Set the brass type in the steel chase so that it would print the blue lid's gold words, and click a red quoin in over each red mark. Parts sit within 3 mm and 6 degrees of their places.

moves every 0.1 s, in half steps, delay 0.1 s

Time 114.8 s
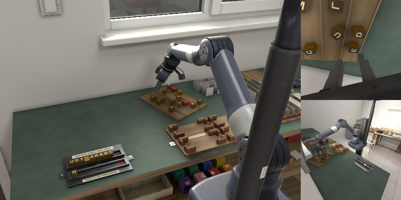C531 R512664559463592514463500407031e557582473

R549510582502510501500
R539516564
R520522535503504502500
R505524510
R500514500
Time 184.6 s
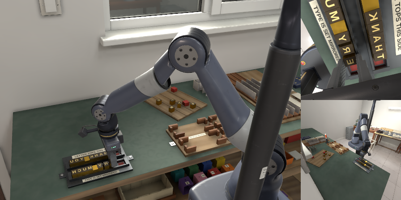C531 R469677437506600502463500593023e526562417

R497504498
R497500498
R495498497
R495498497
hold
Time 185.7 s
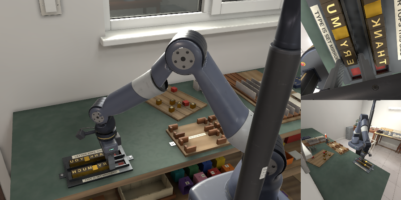C531 R467678436506600502463500593031e524563417

hold
R503482499
R503464502500498500500
R515448521500492500500
R531442544500482500500
R550458570499464502500
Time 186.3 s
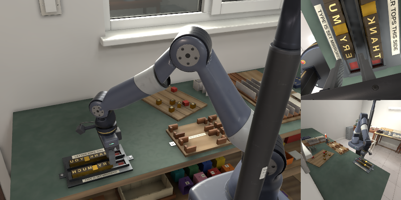C531 R468671438506600502460500592031e528560417

R564482592499448502500
R570496601500438500500
R571498599500432500500
R570498598502426501500
R568498594500422500500
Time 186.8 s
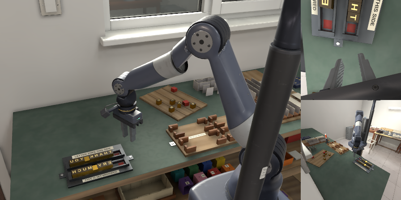C531 R484666462503600503422501563031e539555426

R562498588500422500500
R562500588500422500500
R562500588500422500500
R560500584498422499500
R561498585498422499500
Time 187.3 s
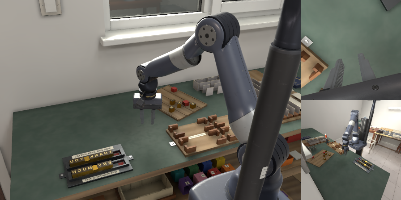C531 R501666487500600503400500495031e547556436

R562498588500422500500
R564498589501422498500
R564500592501422498500
R568500594499424497500
R570500598499426497500
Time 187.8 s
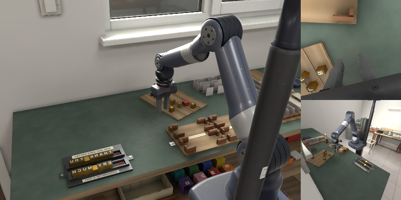C531 R518666511499600501429500429031e553561450

R570498598501432498500
R566500593501442498500
R557510578501456498500
R544518560500470500500
R524524532500484500500
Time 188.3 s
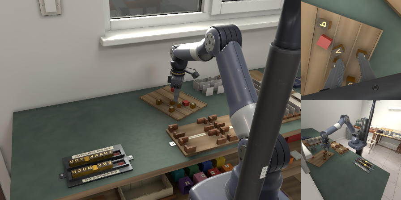C531 R535667537500600499480499402031e560572465

R509524508
R501514498503500499500
hold
hold
hold
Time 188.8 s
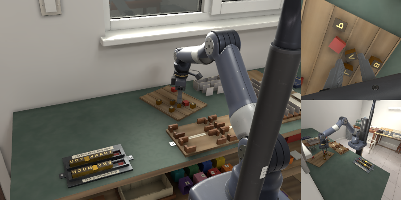C531 R539671541500600500487500401031e561576469

hold
hold
hold
R499500497
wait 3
R501508498
R501516498
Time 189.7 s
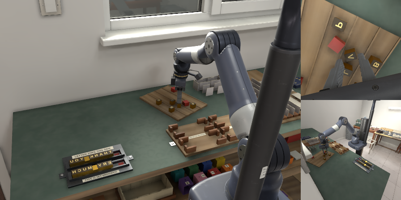C531 R538672541500600500487500401031e560576469

R501522498
R501522498
R501516498
R501508498500502500469
hold
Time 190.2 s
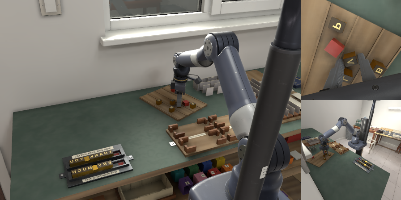C531 R538677541500600500487500401031e560578470

hold
hold
R500494500
R500470500
R499444494
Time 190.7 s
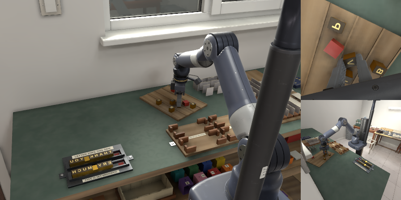C531 R538677541500600500486500401023e560578470

R486432477502508501500
R472434455500520500500
R454454427500536500500
R440480406500552500500
R435494398500564500500
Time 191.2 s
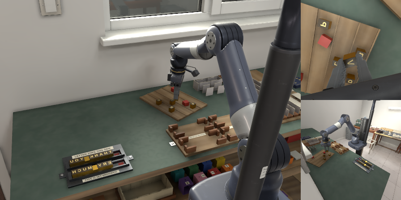C531 R532663532500600500471500404023e559567460

R435496398499572502500
R439498403499576502500
R441498407499576502500
R442498410499578502500
R446498415499576502500
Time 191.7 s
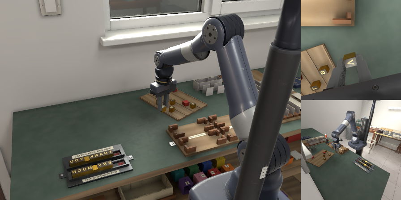C531 R515662504500600501418501443023e553558445

R448498416499576502500
R446498417499578502500
R446498417499578502500
R446498415499576502500
R444498411499578502500
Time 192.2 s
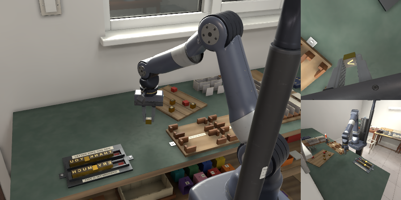C531 R499662481500600501401500512023e548554433

R443498408499578502500
R441498404498576499500
R438498400498574499500
R436500401499568502500
R441506404499558502500
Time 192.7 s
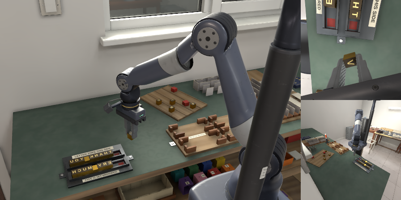C531 R483662456501600500434501575023e541553422

R452522423499542502500
R467536448499526502500
R484536473499512502500
R497528493
R502516501
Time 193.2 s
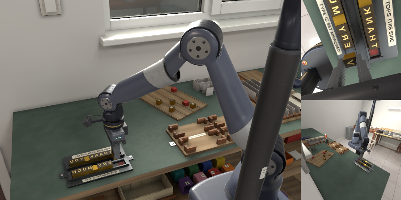C531 R471669438501600500463500593023e533557417

hold
hold
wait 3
R503498502
hold
hold
